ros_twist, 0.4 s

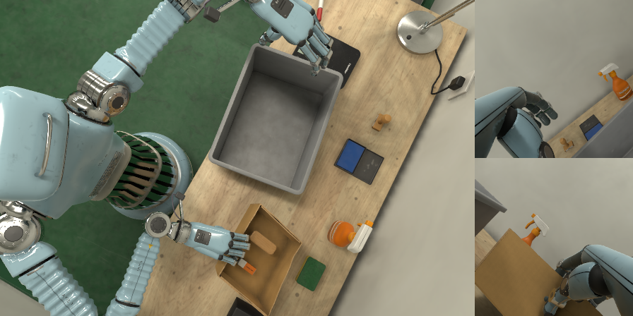R 539 19 919, 37 3 -93, 90 22 37, 0, tips 17 79 123, 24 96 127, 7 93 125, -11 91 122, -28 95 106. L 430 460 1216, 0 0 -100, -100 0 0, 108, tips 16 -23 126, 25 -155 127, 7 -155 127, -11 -156 122, -28 -156 103. Camera 479 122 1877, -6 12 -99, 87 49 1

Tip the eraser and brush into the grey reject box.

right_twist: {linear: {x: 0.000, y: 0.000, z: 0.007}, angular: {x: 0.01, y: -0.01, z: 0.00}}
right_gripper: {position: 0.000}
right_thumb: {thumb_x: 0.000, thumb_y: 0.000, thumb_z: 0.000}
right_index: {index_x: 0.000, index_y: 0.000, index_z: 0.000}
right_middle: {middle_x: 0.000, middle_y: 0.000, middle_z: 0.000}
right_ring: {ring_x: 0.000, ring_y: 0.000, ring_z: 0.000}
right_little: {little_x: 0.000, little_y: 0.000, little_z: 0.000}
left_twist: {linear: {x: 0.000, y: 0.000, z: 0.000}, angular: {x: 0.00, y: 0.00, z: 0.00}}
left_gripper: {position: 0.108}
left_thumb: {thumb_x: 0.000, thumb_y: 0.000, thumb_z: 0.000}
left_index: {index_x: 0.000, index_y: 0.000, index_z: 0.000}
left_middle: {middle_x: 0.000, middle_y: 0.000, middle_z: 0.000}
left_ring: {ring_x: 0.000, ring_y: 0.000, ring_z: 0.000}
left_little: {little_x: 0.000, little_y: 0.000, little_z: 0.000}
